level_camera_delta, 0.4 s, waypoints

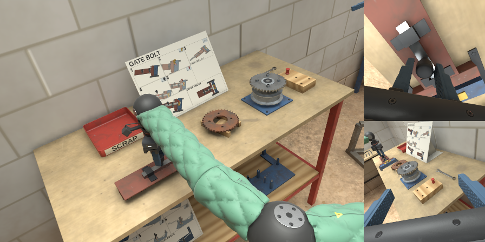R 715 475 1240, -96 27 -7, -5 7 100, 110. L -160 688 686, 0 100 0, 19 0 98, 35. Base. Camera 767, -7 62 78, 99 12 0

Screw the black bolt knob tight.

R500500500500500500500 L500499500500400500500 B500499500
